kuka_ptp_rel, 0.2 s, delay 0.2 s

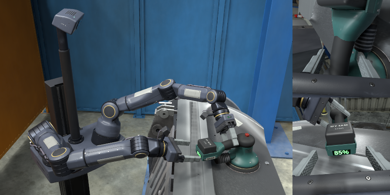R joints 3 78 79 56 122 -33 -29, 672 194 1215, 39 88 -27, 92 -40 1, 100. L joints 35 53 66 42 -48 58 62, 745 357 1208, 70 -30 -64, -59 25 -77, 66. Torso joints 591. Camera 1346 -565 1963, -70 55 -45, 62 78 -1

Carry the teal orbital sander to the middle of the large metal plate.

R: PTP_REL {A1 1.42, A2 -1.52, A3 0.62, A4 1.64, A5 0.34, A6 -0.65, A7 0.82}
L: PTP_REL {A1 0.70, A2 -0.80, A3 0.24, A4 0.91, A5 0.35, A6 0.13, A7 0.26}
